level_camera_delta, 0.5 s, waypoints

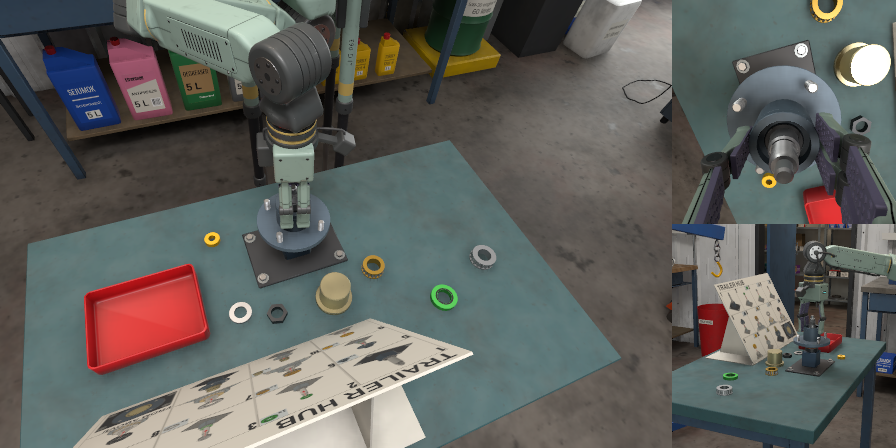R -33 504 402, 0 100 0, 12 0 -99, 56. Base. Camera 642, 6 81 58, 100 -7 0

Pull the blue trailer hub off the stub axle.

R511374503500500500490 B500500500
